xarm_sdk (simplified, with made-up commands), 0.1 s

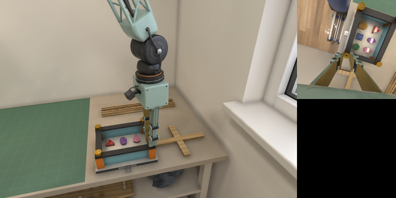R 702 -192 914, 0 0 -100, 46 89 0, 25. Base. Camera 263 -578 1404, 65 58 -48, 66 -75 -3
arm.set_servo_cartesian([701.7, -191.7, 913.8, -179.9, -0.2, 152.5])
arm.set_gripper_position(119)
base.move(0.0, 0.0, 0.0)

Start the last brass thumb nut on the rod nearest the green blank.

arm.set_servo_cartesian([701.7, -191.7, 906.8, -179.9, -0.1, 152.5])
arm.set_gripper_position(1)
base.move(0.0, 0.1, 0.0)
